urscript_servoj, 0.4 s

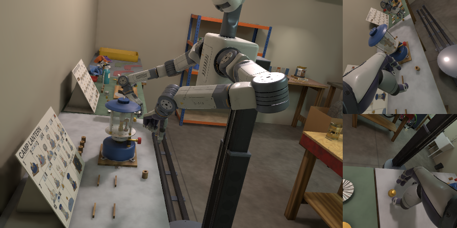R joints 29 55 -45 61 87 -100 -149, 381 -479 868, 0 1 -100, -81 59 0, 40, tips 15 19 124, 23 74 125, 7 74 125, -10 40 66, -22 39 59. L joints 34 91 -56 129 105 -44 -50, 344 277 1062, 0 0 -100, -27 96 0, 27, tips 15 -18 125, 15 -76 125, 6 -43 74, -10 -40 66, -21 -39 60. Torso joints 862. Base. Camera 506 1325 1538, -18 -93 -33, -98 14 15
servoj([0.5075, 0.9680, -0.7783, 1.0725, 1.5195, -1.7382, -2.6034]) # right
rq_move(150) # right
set_thumb([0.015, 0.019, 0.124]) # right
set_index([0.023, 0.074, 0.125]) # right
set_middle([0.007, 0.074, 0.125]) # right
set_ring([-0.010, 0.040, 0.066]) # right
set_little([-0.022, 0.039, 0.059]) # right
servoj([0.5855, 1.5798, -0.9713, 2.2482, 1.8297, -0.7716, -0.8701]) # left
rq_move(184) # left
set_thumb([0.015, -0.018, 0.125]) # left
set_index([0.015, -0.076, 0.125]) # left
set_middle([0.006, -0.043, 0.074]) # left
set_ring([-0.010, -0.040, 0.066]) # left
set_little([-0.021, -0.039, 0.060]) # left
set_torso([0.862])
set_base([0.000, 0.000, 0.0000])

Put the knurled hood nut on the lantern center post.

servoj([0.5126, 0.9550, -0.7839, 1.0536, 1.5038, -1.7300, -2.6112]) # right
rq_move(149) # right
set_little([-0.021, 0.039, 0.059]) # right
set_thumb([0.015, -0.019, 0.125]) # left
set_ring([-0.010, -0.040, 0.067]) # left
set_base([0.000, 0.000, -0.0003])
